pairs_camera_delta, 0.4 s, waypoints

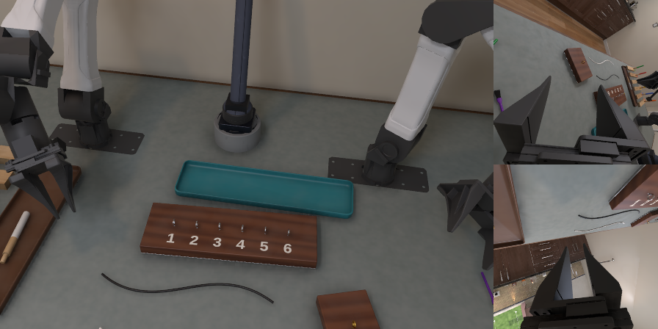R -296 72 794, 40 92 0, 90 -39 19, 24. L 331 118 718, -71 69 -13, -69 -72 -7, 75. Camera 702, 2 -72 -70

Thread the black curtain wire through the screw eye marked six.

R: position x=+39 y=+35 z=-12 rotation rx=+2.2 ry=-26.8 rz=-9.7 | L: rotation rx=+0.0 ry=-0.1 rz=+0.0
